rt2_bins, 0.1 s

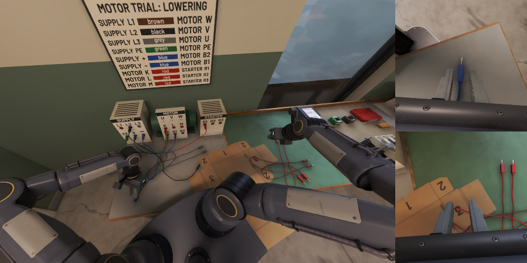R 168 -564 216, 38 -26 -88, -56 -83 0, 24. L 334 141 57, -31 36 -88, 76 65 0, 24. Base. Head -31 52. Camera 36 -40 749, 53 -32 -78, -52 -85 0

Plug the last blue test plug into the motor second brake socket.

0 128 128 128 128 128 128 199 127 130 123 128 128 130 206 128 128 128 128 128
